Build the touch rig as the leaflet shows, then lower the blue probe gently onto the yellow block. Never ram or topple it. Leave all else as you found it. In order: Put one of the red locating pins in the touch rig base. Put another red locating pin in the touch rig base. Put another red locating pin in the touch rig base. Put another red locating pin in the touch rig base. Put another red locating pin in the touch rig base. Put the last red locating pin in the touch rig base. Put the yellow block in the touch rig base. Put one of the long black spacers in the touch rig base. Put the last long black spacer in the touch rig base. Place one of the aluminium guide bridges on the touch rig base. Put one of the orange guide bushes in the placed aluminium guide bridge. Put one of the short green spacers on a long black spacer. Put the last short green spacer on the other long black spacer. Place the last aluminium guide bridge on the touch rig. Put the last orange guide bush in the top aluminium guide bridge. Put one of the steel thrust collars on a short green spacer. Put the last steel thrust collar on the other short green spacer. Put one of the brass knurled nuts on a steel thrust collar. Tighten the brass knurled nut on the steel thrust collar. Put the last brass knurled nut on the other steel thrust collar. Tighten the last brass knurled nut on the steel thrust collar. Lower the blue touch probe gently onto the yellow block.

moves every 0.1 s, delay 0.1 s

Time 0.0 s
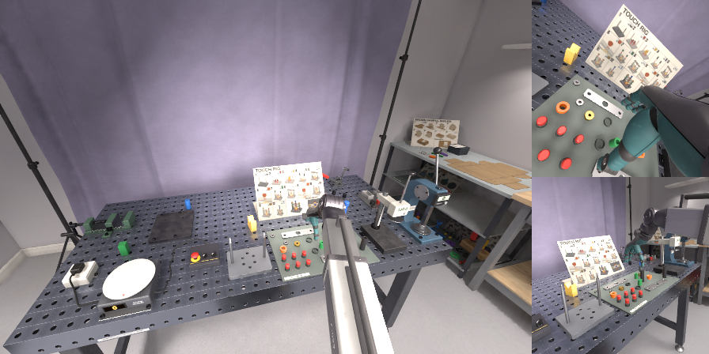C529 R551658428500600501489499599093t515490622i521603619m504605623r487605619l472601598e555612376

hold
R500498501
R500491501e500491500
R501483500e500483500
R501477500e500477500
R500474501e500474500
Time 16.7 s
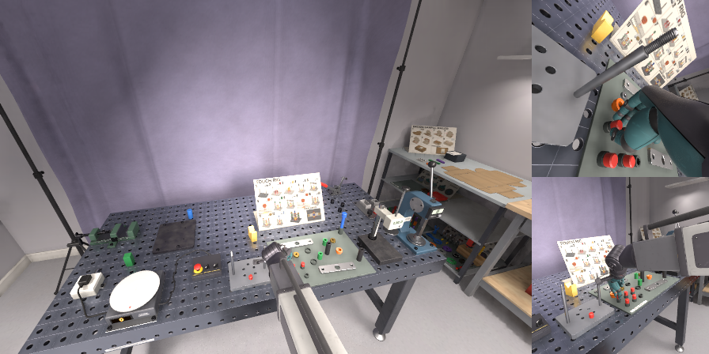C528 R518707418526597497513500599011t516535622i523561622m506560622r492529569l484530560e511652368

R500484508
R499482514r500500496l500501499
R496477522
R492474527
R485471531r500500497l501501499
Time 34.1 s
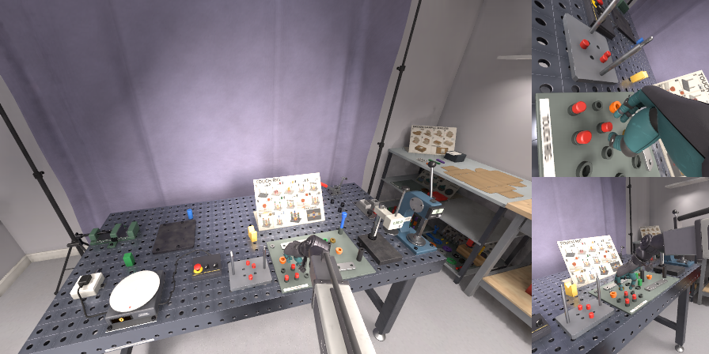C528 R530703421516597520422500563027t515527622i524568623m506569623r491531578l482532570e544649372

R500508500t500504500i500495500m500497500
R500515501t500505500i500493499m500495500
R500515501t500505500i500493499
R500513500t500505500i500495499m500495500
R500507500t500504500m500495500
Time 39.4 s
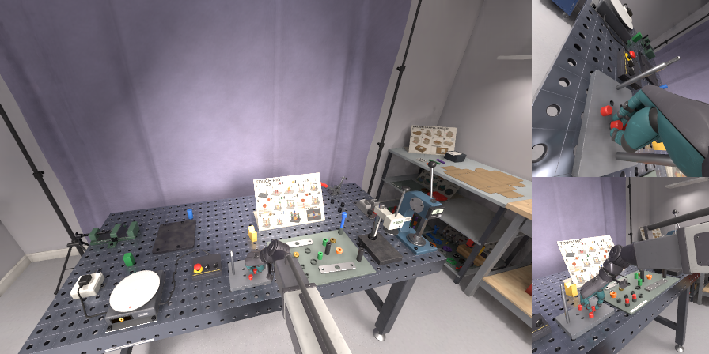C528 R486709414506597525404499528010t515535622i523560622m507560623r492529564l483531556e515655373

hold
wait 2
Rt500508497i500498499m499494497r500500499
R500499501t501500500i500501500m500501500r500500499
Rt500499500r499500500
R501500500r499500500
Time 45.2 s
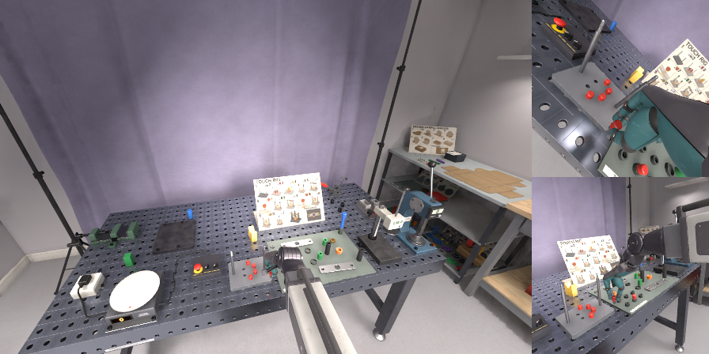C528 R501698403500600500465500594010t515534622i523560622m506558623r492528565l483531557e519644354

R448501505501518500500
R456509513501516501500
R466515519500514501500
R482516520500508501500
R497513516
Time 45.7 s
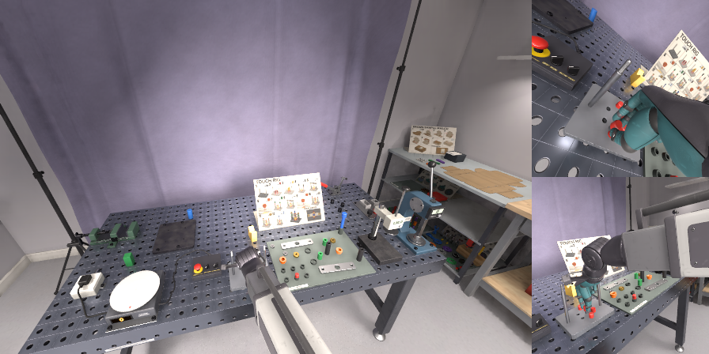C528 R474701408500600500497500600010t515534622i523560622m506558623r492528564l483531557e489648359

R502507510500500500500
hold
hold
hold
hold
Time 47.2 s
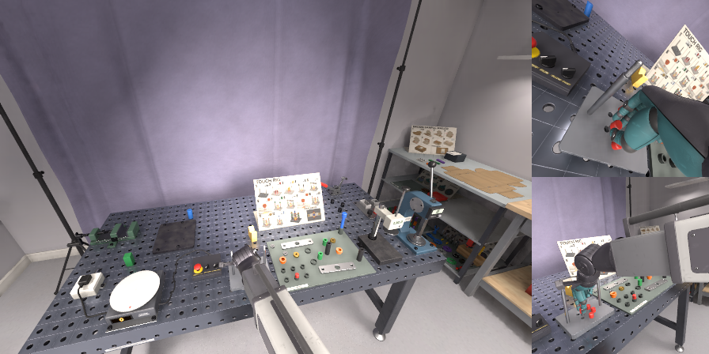C528 R475704411500600500498500600010t515534622i523560622m506558623r492528564l483531557e489650361

R500508501
R500509500
R501509500t500515494
R501508501
R501505501
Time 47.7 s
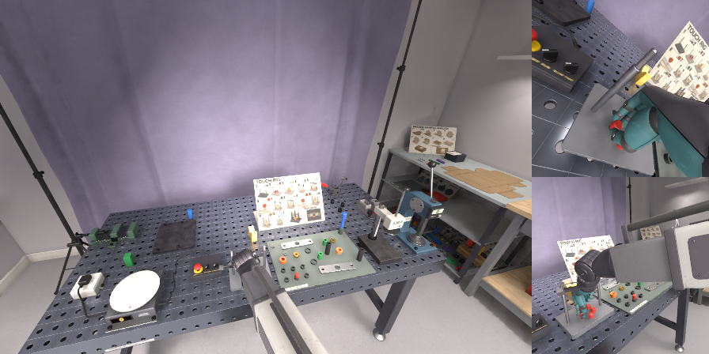C528 R474709411500600500498500600010t515534622i523560622m506558623r492528564l483531557e489654361

hold
hold
Rt500511496i499494498m500494497
R501499500t500504499i500498500m500498499r500500499
Rt500499500i500501500m500501500r500500501l500500501
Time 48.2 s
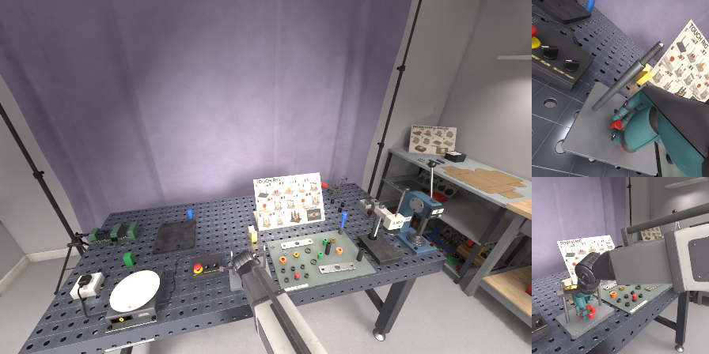C528 R474710411500600500498500600010t515534622i524560622m506559623r492528564l483531557e489655361

Rr499500500l500500499
R501500501t500499500i500501500r500500499l501500500
Rt500499500i500502500m500501500r500500499l501500500
Rt500497500i500503500m500503500
Rt500500499i500500499m500501500
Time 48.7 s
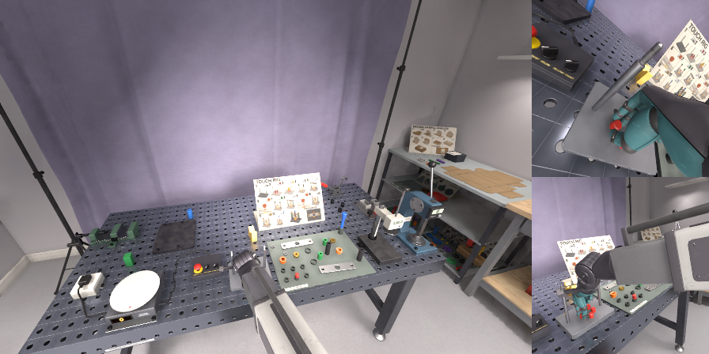C528 R474709411500600500498500600016t515532622i524563623m506561623r492528565l483531556e489654361

R501499501t500497500i500503500m500505500r500500503l500500502
R501497501t500496500i500506500m500507500r499501506l499500505
R501492501r499500506l499501510
R503487498i500503500r499502509l500501507
R512484490l500500503
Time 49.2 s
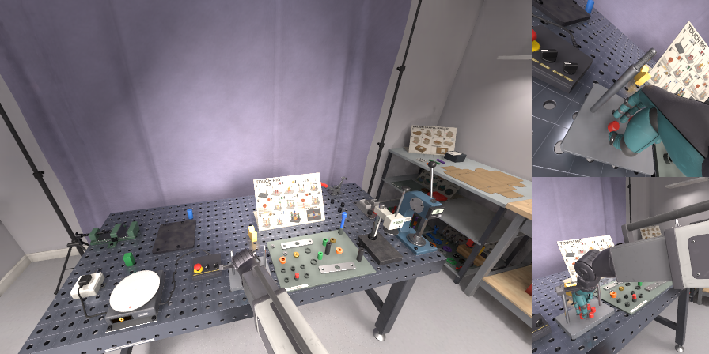C528 R474707411500600500498500600026t515528622i524569623m506568623r492529571l482531563e489653361

R523483482t500499500r500502505l500500505
R534484480l500501506
R542487483
R547491490r500501501l500501502
R548496497l500501501
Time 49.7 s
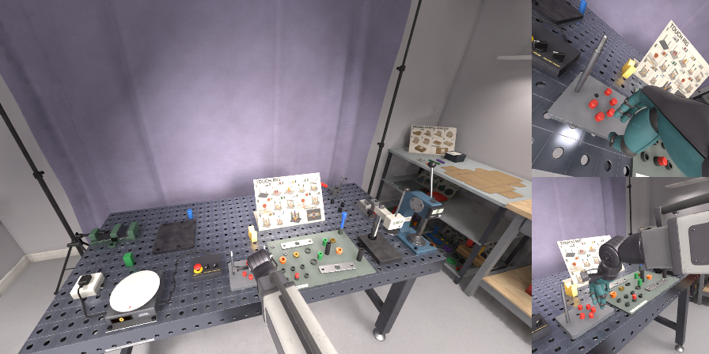C528 R491699402500600501498499600027t515527622i524569623m506569623r492531578l482532570e501646352

R548501504
R548504509
R548506512
R547507513
R542507512500500500500
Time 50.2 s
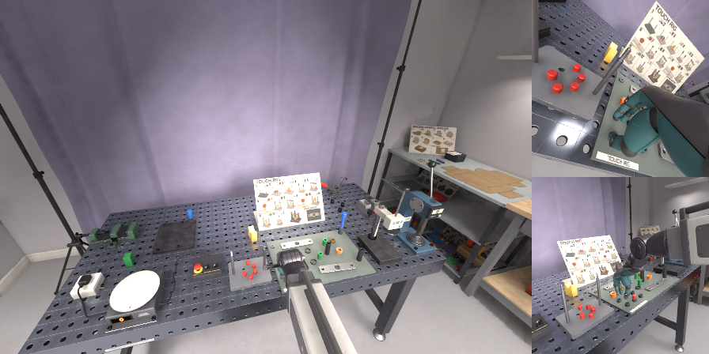C528 R517700405500600500498500600027t515527622i524569623m506569623r492532579l482532570e523646353

R537506510
R528505507
R519503504
R510502502
hold
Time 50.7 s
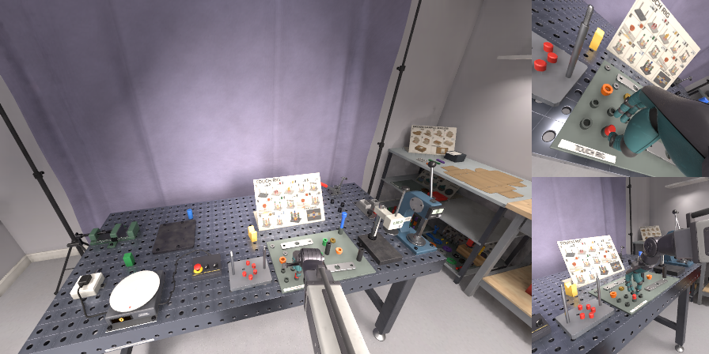C528 R533702409499600500497500600027t515527622i524569623m506569623r492532579l482532570e537648357

R500500500
hold
hold
R500501501i500501500m500498499
R500507501t500503500i500497500m500495499
R499514500t500505500i500496500m500494500
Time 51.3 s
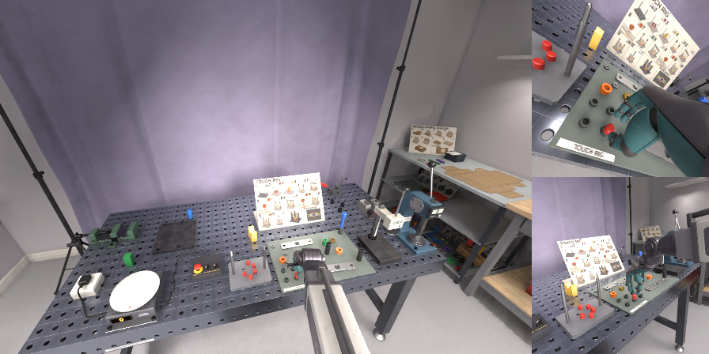C528 R533703409500600500498500600027t515527622i524569623m506569623r492532579l482532570e538648357

R499515500
R500512500t500504500i500496500m500496500
R501507501t500504500i500496500m500495500
Rt500504500i500496500m500494500
Rt500504500i500496499m500499500
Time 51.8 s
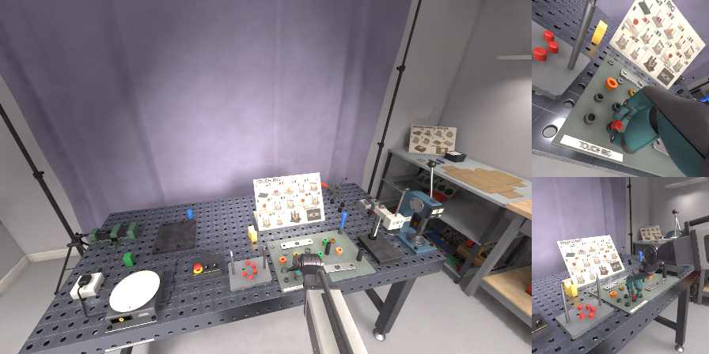C528 R533709409500600500498500600015t515532622i524563623m506562623r492532579l482532570e537654357

R500500500t500499500i500495499m500501499
Ri500499500
Rt500506498i499499500m500493498r500499498
Rt501512496i499497499m500491498r500499496l501499496
Rm500492498
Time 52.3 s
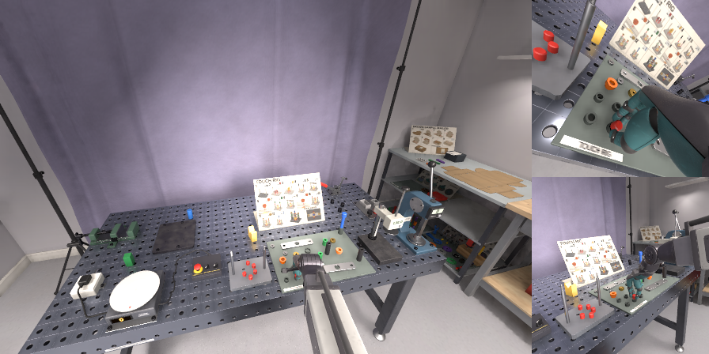C528 R533709409500600500498500600013t515532622i524560622m506561623r492532578l482532570e537654357

Rt501512496i499495499r500499496l502499496
Rm499492497r500499496l502500496
R500499501r500499496l501500496
R500496501r500499496l501499496
R500492501t501513496r500499496l500499496
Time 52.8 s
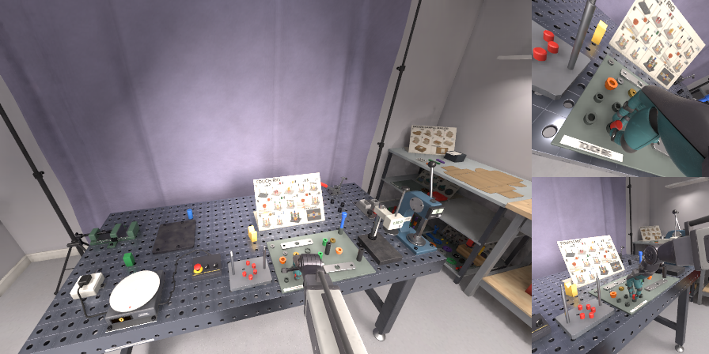C528 R533709409500600500498500600010t516534622i523560622m506559623r492530572l484531563e537653357

R500489500r500499496l500499496
R498486500r500499496
R491483499t500512495m500492496r500499496l500500498
R484479497500499500500r500500496l500501498
R475473495499495500500
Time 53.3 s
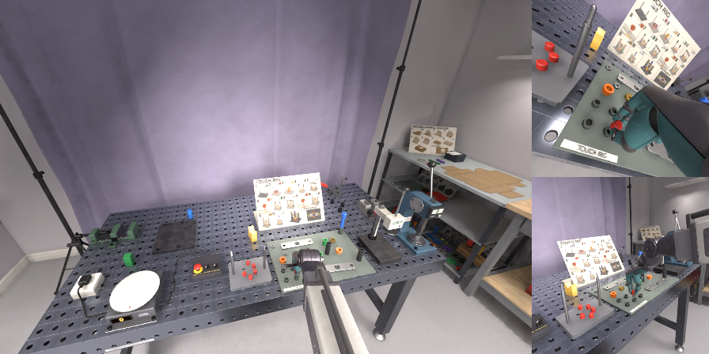C528 R531702409500600500498500600010t516534622i523560622m506559623r492528568l483530558e536648356

R469467495500490500500
R465465496500485500500t500513496i499495499r500500497
R462465497500483500500t500515495i499494499m500491496
R459468500499482501500t500516494
R456471503499481501500
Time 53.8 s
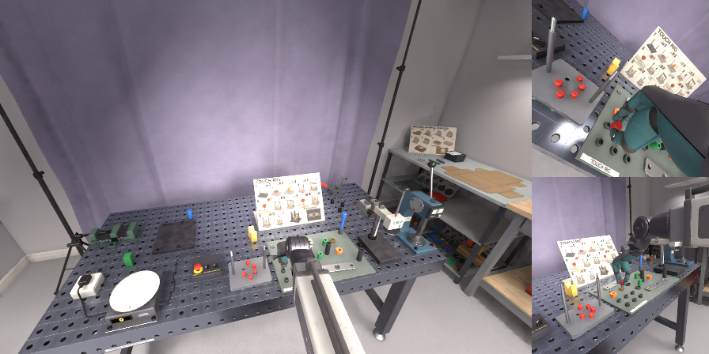C528 R514684406501600500478500597010t515534622i523559622m506559623r492529564l483531556e526634355

R454478508500481501500m499490496
R452489512500481501500
R454506516500481501500
R459522519499482501500
R467535519499482501500
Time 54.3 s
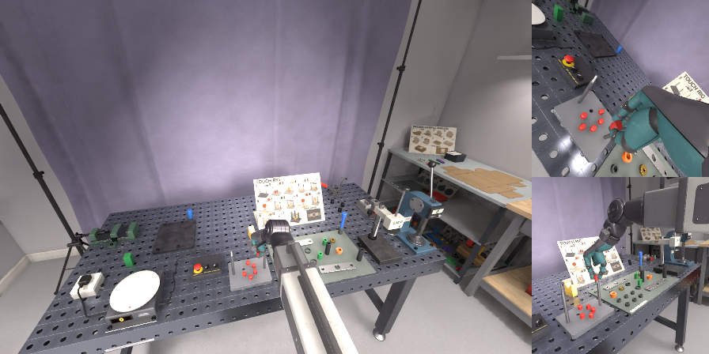C528 R486678411501600500442501582010t515534622i523559622m506558623r492529564l483531556e509629368

R473543517500481502500
R480544514500482502500
R486541512500485501500
R490533509501488501500
R494523505501492501500
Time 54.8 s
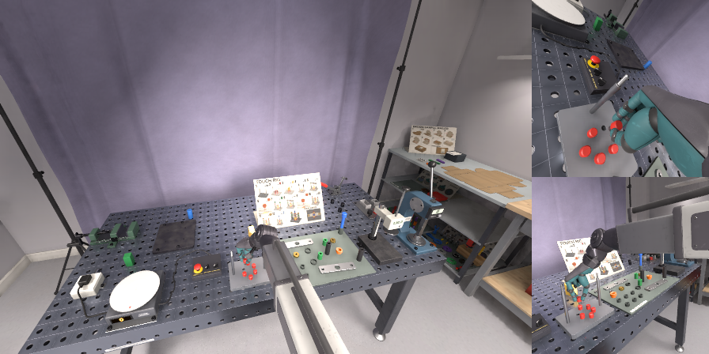C528 R473699419500600500420501559010t515534622i523559622m506558623r492529564l483531556e504647382

R498512502500496501500
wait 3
R501500501
hold
hold
R501503502
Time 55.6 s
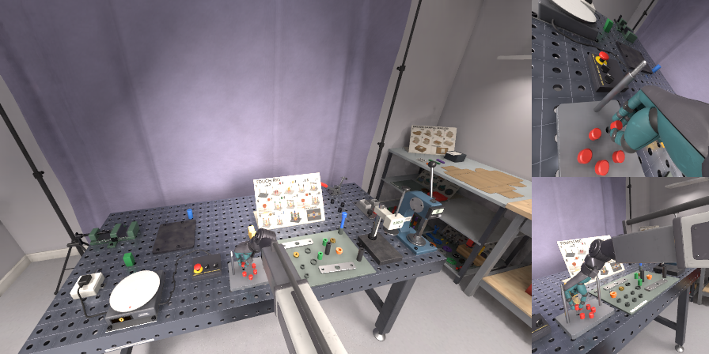C528 R472704419500600500416500555010t515534622i523559622m506558623r492529564l483531556e504650383

R501507502
R501509502
R500509501i499495499m500489495
R500509501
R501509500
